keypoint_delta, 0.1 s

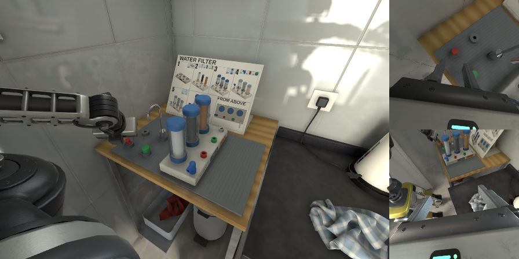R 371 127 51, -58 59 56, 65 -7 76, 110. L -243 355 451, -17 81 56, 98 7 20, 40. Base. Head 41 35. Camera 1305, 0 58 82, 100 0 0

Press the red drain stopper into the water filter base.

R500500500 L484513506515482519514489525 B500500500
